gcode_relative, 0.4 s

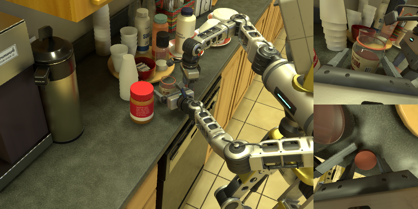R 275 -404 17, 0 0 -100, -5 -100 0, 59. L 381 -378 52, 25 -95 -17, -97 -26 0, 96. Camera 772 701 934, -24 -73 -64, -96 28 3

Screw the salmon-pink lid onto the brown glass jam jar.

T1 G91 G1 X0.0 Y0.0 Z0.0 A0.0 B0.0 C0.0 S49.5
T2 G91 G1 X-0.2 Y-0.3 Z0.1 A0.0 B-0.1 C-0.1 S59.5
